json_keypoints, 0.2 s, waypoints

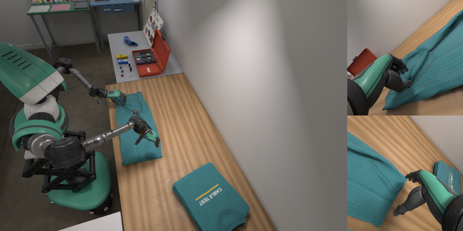R 562 -250 141, -32 0 -95, 95 1 -32, 96, tips 15 -12 123, 21 106 124, 4 106 125, -13 107 122, -28 104 102. L 466 220 58, 36 2 -93, -93 0 -36, 28, tips 15 -25 124, 21 -68 125, 4 -68 125, -13 -69 121, -28 -71 110. Base. Camera 488 -900 1100, 23 63 -74, 95 -30 4
{"right": {"points": [600.0, -250.2, 255.1, 506.6, -250.2, 160.0, 616.5, -249.4, 122.8], "thumb": [15.2, -12.1, 123.0], "index": [21.4, 106.4, 124.0], "middle": [4.0, 106.4, 125.3], "ring": [-12.9, 107.1, 121.9], "little": [-28.2, 104.4, 102.2]}, "left": {"points": [423.1, 217.1, 169.7, 444.1, 219.6, 49.2, 488.8, 219.6, 66.5], "thumb": [14.8, -25.3, 124.5], "index": [21.0, -68.1, 125.3], "middle": [4.2, -68.4, 125.3], "ring": [-12.7, -68.9, 121.4], "little": [-27.8, -71.1, 109.5]}, "base": [0.0, 0.0, 0.000]}

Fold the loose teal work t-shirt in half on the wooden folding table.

{"right": {"points": [600.0, -250.2, 255.1, 506.6, -250.3, 160.0, 616.5, -249.5, 122.8], "thumb": [15.3, -12.4, 122.9], "index": [21.3, 106.3, 124.0], "middle": [4.0, 106.5, 125.3], "ring": [-12.9, 107.1, 122.0], "little": [-28.2, 104.5, 102.3]}, "left": {"points": [425.9, 218.2, 188.2, 440.6, 220.7, 66.1, 491.8, 220.7, 84.3], "thumb": [14.8, -20.6, 124.5], "index": [21.0, -72.9, 125.3], "middle": [4.2, -73.2, 125.3], "ring": [-12.7, -73.7, 121.4], "little": [-27.8, -75.3, 109.5]}, "base": [-0.2, 0.0, 0.000]}
